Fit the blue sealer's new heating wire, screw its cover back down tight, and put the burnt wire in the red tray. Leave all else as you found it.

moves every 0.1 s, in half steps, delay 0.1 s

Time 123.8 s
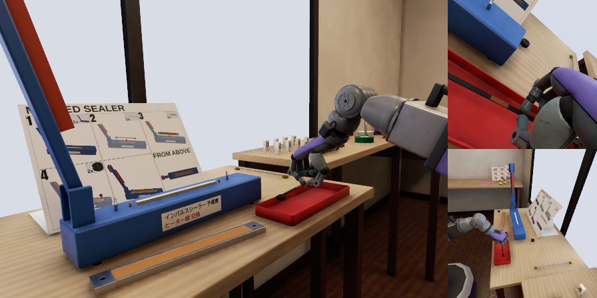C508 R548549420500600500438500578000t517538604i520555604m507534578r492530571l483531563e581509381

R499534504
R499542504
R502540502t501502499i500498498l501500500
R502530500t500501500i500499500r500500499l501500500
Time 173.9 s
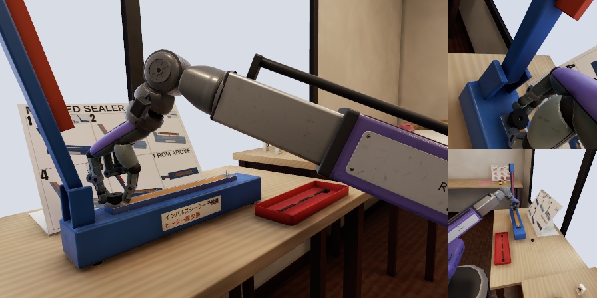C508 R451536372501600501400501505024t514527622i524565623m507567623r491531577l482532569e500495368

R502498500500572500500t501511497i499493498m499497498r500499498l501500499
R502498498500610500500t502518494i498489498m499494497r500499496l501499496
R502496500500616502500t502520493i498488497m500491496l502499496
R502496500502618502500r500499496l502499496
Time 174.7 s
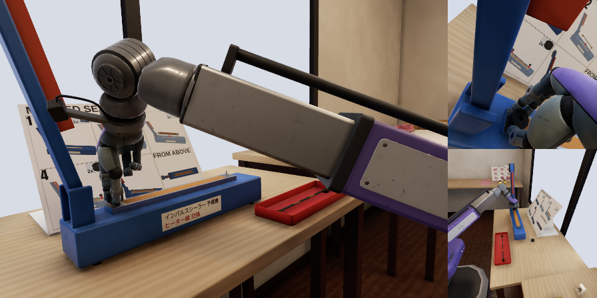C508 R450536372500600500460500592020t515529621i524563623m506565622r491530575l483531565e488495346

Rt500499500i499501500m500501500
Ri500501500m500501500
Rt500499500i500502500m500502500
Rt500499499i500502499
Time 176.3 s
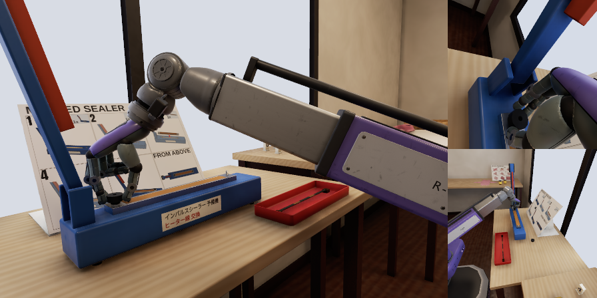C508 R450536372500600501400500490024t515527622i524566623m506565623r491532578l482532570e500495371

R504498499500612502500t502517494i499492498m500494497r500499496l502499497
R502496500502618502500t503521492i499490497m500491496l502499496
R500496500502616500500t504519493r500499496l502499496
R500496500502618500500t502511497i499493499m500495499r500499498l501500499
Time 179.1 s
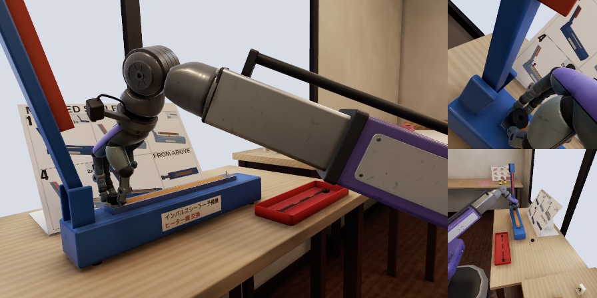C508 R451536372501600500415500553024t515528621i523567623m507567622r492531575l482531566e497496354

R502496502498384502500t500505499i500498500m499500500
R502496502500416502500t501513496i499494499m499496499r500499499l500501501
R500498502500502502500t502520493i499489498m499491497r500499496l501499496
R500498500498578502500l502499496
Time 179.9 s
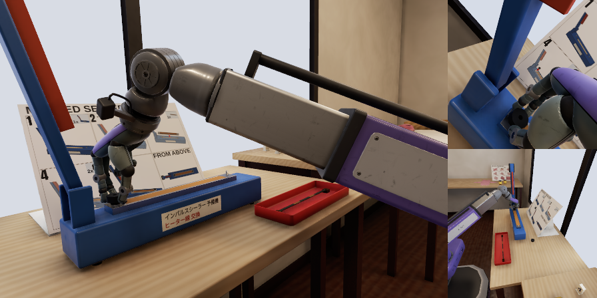C508 R451536372500600499422501562019t514531621i524565623m506564622r491530572l483531563e499496357

R500498500502608500500t501502500i500499500m500499500r500501502l500500502
R500496502502588500500t501499500i500501500m500501500
R500496502502550498500
Rt501499500i500501500m500501500
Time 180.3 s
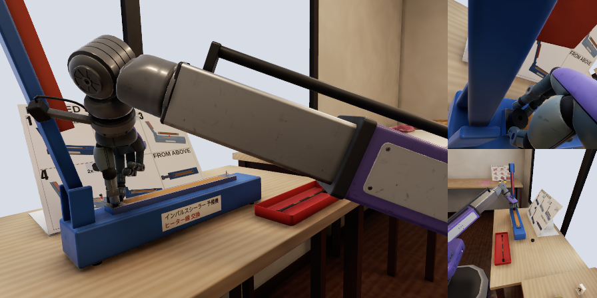C508 R451536372499600500479500598022t513528622i524566623m506565622r491531574l483531563e485495345

Ri500502500m500501500l500500501
Rt501499500i500502500
Rt502499499
R502498500
Ri500501499
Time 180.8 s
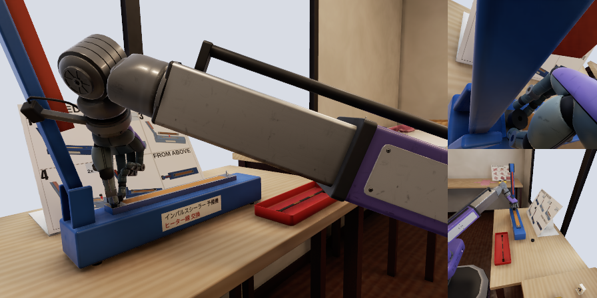C508 R450536372500600501482500598026t514527622i524568624m506566622r491531574l483531564e483495344

R502498500500482500500t500501500
R502498500498446500500
R504498501498412502500
R504498501500392502500l500500501
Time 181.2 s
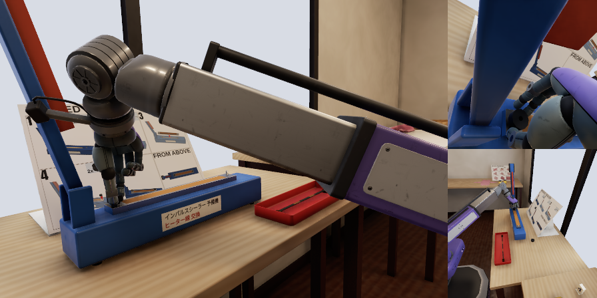C508 R450536372501600500466500594026t515527621i524568623m506566622r491531574l483531564e486495345

R502498500500384502500m501502501r500501504l499501507
R502498500500384502500t501506499i499499500m501499500r500500503l499501506
R502496502498384502500t502514496i499495499m500494498r500499498l500501501
R502496502498384502500t503520493i498491498m499490496l501499496
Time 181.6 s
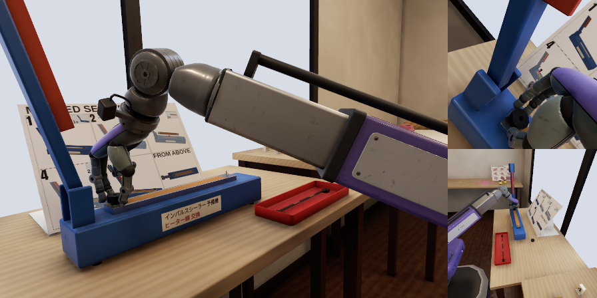C508 R451536372501600501409501542026t515528621i524569623m506567622r491531577l482531569e500496359

R502496502497426504500t501518494l502499496
R502496502499512504500t500518494m500491497r500499496l502500496
R502496500500582500500r500499496l502500496
R500496500500612500500t499518493r500499496
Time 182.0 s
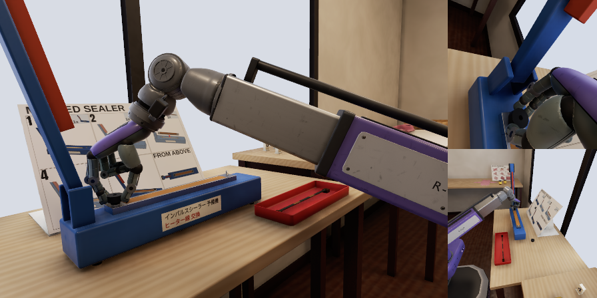C508 R451536372500600500400500499020t517531621i523565622m505565622r492530573l483531564e501496369

R500496502500618502500r500499496l500499496
R500496502502616502500r500499496
R502496502502618500500t500510497i500497500m500495499r500500498l500500499
R502496502502618498500t500501500i500499500m500499500r500501502l501501502
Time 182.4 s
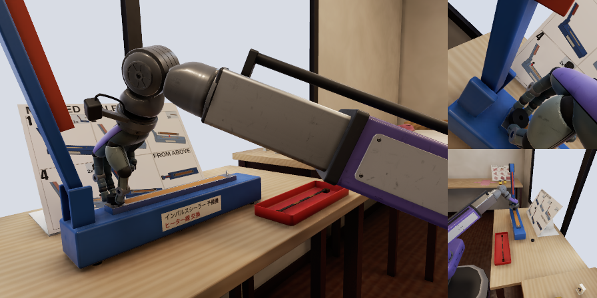C508 R451536372500600499430500571020t516531621i523565622m506566622r492529569l483530560e496496352

R502496502502578500500t500499500i500501500m500501500
R502498502502490500500
R504498503500416498500t501500500l500500501
R504498501500388500500i500501500m500501500
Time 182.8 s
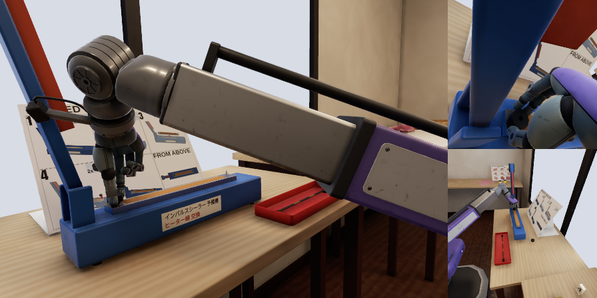C508 R450536372500600500467500595023t516528622i524566622m506567623r492529571l484531561e487495345

R502496500500384502500t500503500i500499500m500499500
R502496502500382502500t499504499i500498500
R502498502500384502500t498500500i500504501m500498500r499502507l499502509
R502498500498384502500t499503499i500503501m500499500
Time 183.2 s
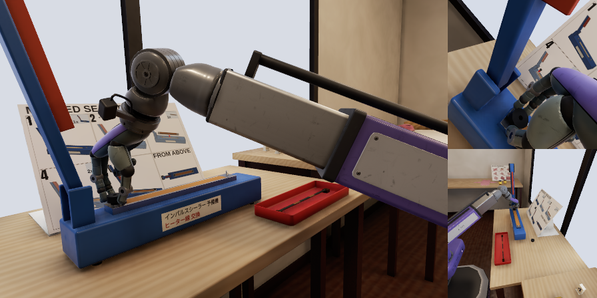C508 R451536372501600501409501542023t517529622i524567622m506567623r492530571l484531561e500496359

R502496502498424502500t499511497i499499500m500496499r500501502l499501505
R500496502498512502500t501519493i499492498m500492497r500499496l500500497
R500498500500582500500t501521492i499491498m500491496r500499496l501499496
R500498498500612502500t502521492i499493498m500491496r500499496l501499496
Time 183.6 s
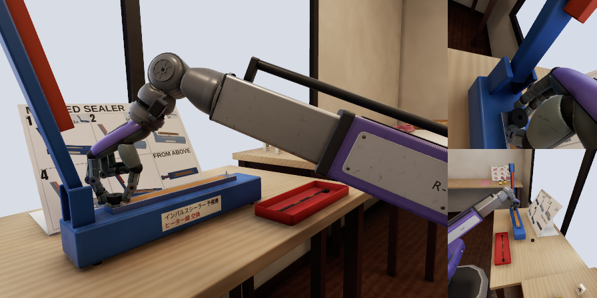C508 R451536372501600500400501499021t516530622i523567623m506565622r491531576l482532567e500496370

R500496500502616502500m500491497r500499496l501500496
R500496500502616500500r500499496l501500496
R498496500502618500500t501511496i500496499m500495498r500500499l501500499
R498496502502620500500t500501500i500499500m500499500r500501502l500500502
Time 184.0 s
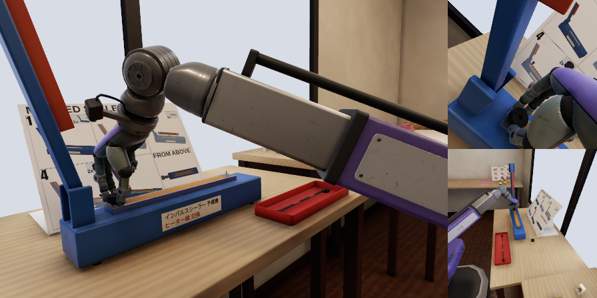C508 R451536372501600499430501571020t515531621i523566622m506564622r492530571l483531562e496496352

R500496502502576500500t500499500i500501500m500501500r500501503
R500496502502488500500
R502498502500418500500t501500499i500502500m500501499l500500501
R502498500500390500500i500501500l500500501
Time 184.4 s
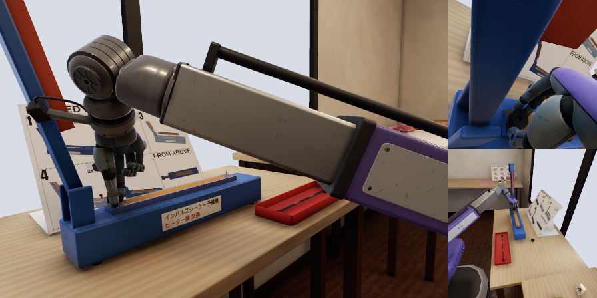C508 R450536372500600500467500594024t514528622i523567622m506566622r492530574l483531563e487495345

R502498500500382500500t500503499i500498500m500499499
R502496500500382502500t500500501i501504501m500502501r500501504l499501507
R502496502500382502500t500499501i501501501
R502496502498384502500i501499500m500503501
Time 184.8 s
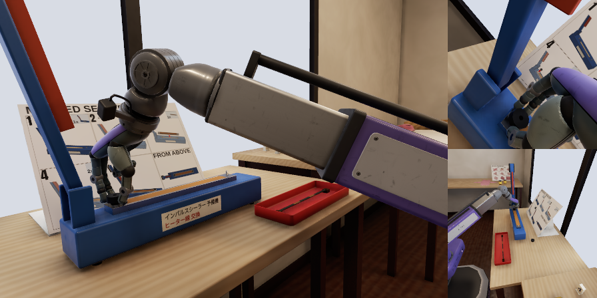C508 R451536372501600501409501542024t515528621i523567622m506566622r492531575l483531565e500496359

R502498502498426502500t500499500i500495500
R502498502498512502500i500495500
R502498498498582502500
R502498498500612502500t500508498i499499499m500496499r500499499
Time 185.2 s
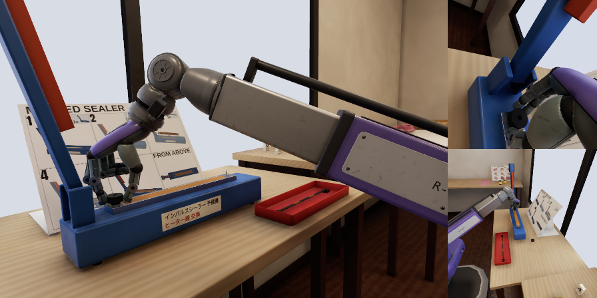C508 R451536372501600500400501499026t515527622i524566623m506569623r492532578l482532570e500496370

R502498500502616500500t501516495i498495498m500492498r500499496l501500497
R502496502502618500500t502522492i498491497m499489496l502499496
R500496500502614500500t502511497i499495499m500496499r500500498l501500498
R500496502502608500500t501499501i501500501m500503501r500501502l500500502
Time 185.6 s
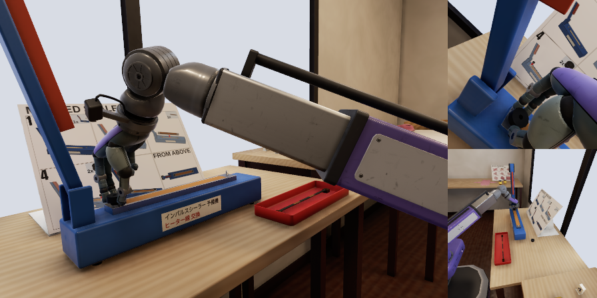C508 R451536372500600499430501572020t514530621i523565622m506565622r492531576l482532568e496496352

R500494502502586498500t501497501i501501501m500504501
R500496502502546498500i501501500m500504500
R500498500t501498500i500502500m500503500r500500501
hold
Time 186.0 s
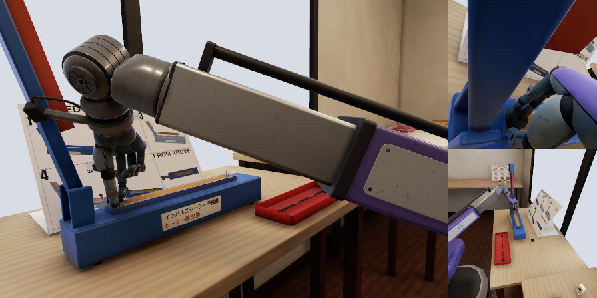C508 R451536372500600500481500598026t514527622i524566623m506568622r492532578l482532569e483495344

Rm500499500
Ri500503500m500499501l500501501
R502498500500496500500
R502498500500464500500m500501501
